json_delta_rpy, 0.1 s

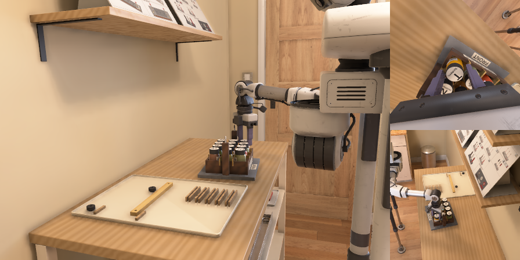R 524 -529 102, 0 0 -100, -75 66 0, 52. Base. Camera 249 817 422, 34 -92 -19, -94 -34 -4

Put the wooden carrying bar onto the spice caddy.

{"arm": {"position": {"x": 0.0, "y": 0.0, "z": 10.9}, "grip": 0.31}}
